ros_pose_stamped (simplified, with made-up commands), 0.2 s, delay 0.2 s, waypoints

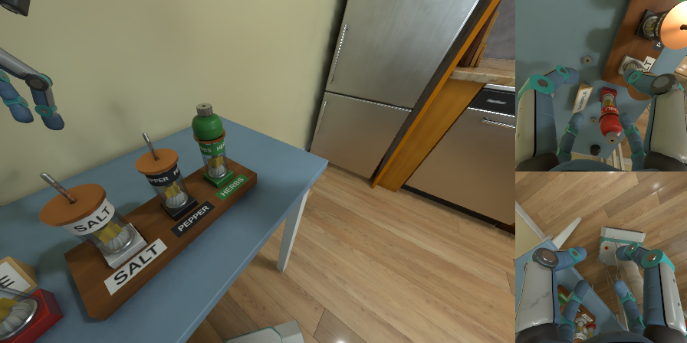R 296 -414 1124, -1 0 -100, -80 59 1, 49, tips 0 -31 123, 32 0 123, 0 32 123, -32 0 123. L 385 216 1038, 0 0 -100, 23 -97 0, 70, tips 0 41 123, 42 0 123, 0 -41 123, -42 0 123. Base. Head -13 42. Camera 158 -19 1128, 73 -16 -67, -22 -98 0
right_pose: {position: {x: 0.2957, y: -0.4136, z: 1.1241}, orientation: {x: 0.450, y: -0.893, z: -0.004, w: 0.005}}
right_gripper: {position: 0.0494}
right_thumb: {thumb_x: 0.0000, thumb_y: -0.0313, thumb_z: 0.1228}
right_index: {index_x: 0.0315, index_y: 0.0000, index_z: 0.1232}
right_middle: {middle_x: 0.0000, middle_y: 0.0315, middle_z: 0.1232}
right_ring: {ring_x: -0.0315, ring_y: 0.0000, ring_z: 0.1232}
left_pose: {position: {x: 0.3850, y: 0.2161, z: 1.0382}, orientation: {x: 0.993, y: 0.117, z: 0.001, w: 0.002}}
left_gripper: {position: 0.0695}
left_thumb: {thumb_x: 0.0000, thumb_y: 0.0414, thumb_z: 0.1234}
left_index: {index_x: 0.0415, index_y: 0.0000, index_z: 0.1233}
left_middle: {middle_x: 0.0000, middle_y: -0.0415, middle_z: 0.1235}
left_ring: {ring_x: -0.0417, ring_y: 0.0000, ring_z: 0.1232}
base: {forward: 0.0000, left: 0.0000, turn_left: 0.000}
head: {pan: -0.221, tilt: 0.731}

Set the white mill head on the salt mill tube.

right_pose: {position: {x: 0.2957, y: -0.4126, z: 1.1244}, orientation: {x: 0.450, y: -0.893, z: -0.003, w: 0.005}}
right_gripper: {position: 0.0498}
right_thumb: {thumb_x: 0.0000, thumb_y: -0.0314, thumb_z: 0.1229}
right_index: {index_x: 0.0318, index_y: 0.0000, index_z: 0.1233}
right_middle: {middle_x: 0.0000, middle_y: 0.0318, middle_z: 0.1233}
right_ring: {ring_x: -0.0318, ring_y: 0.0000, ring_z: 0.1233}
left_pose: {position: {x: 0.3869, y: 0.2640, z: 1.0169}, orientation: {x: 0.993, y: 0.117, z: 0.001, w: 0.000}}
left_gripper: {position: 0.0693}
left_thumb: {thumb_x: 0.0000, thumb_y: 0.0407, thumb_z: 0.1229}
left_index: {index_x: 0.0417, index_y: 0.0000, index_z: 0.1228}
left_middle: {middle_x: 0.0000, middle_y: -0.0418, middle_z: 0.1226}
left_ring: {ring_x: -0.0415, ring_y: 0.0000, ring_z: 0.1229}
head: {pan: -0.222, tilt: 0.729}
